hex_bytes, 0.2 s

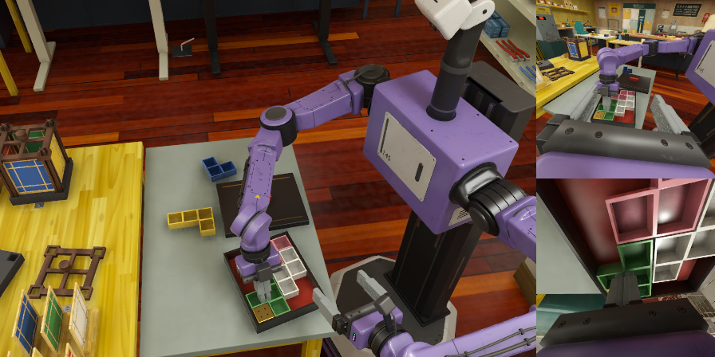R -13 1057 637, 13 95 -28, 91 0 41, 4. L 138 836 519, -48 19 86, 88 12 46, 94. Base. Camera 1090, 0 72 70, 100 0 0

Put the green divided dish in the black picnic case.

8007FF80480D8077FCFF3800800800800800800000800800800
